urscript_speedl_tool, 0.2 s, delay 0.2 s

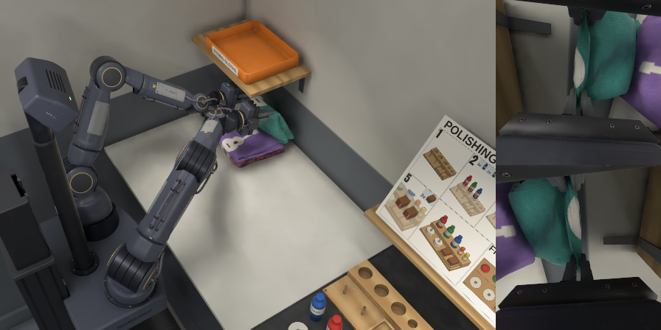R 108 1202 1417, 81 25 54, 21 -97 14, 6. L 41 1204 1519, 81 25 54, -21 97 -14, 7. Base. Camera 1404, 2 72 70, 100 -3 0

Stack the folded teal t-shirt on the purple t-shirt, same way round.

speedl(in_tool([-0.001, -0.052, -0.037, 0.18, 0.00, -0.01]), a=5) # right
rq_move(244) # right
speedl(in_tool([-0.004, 0.054, -0.039, -0.18, 0.00, -0.01]), a=5) # left
rq_move(243) # left
set_base([0.000, 0.000, 0.00])
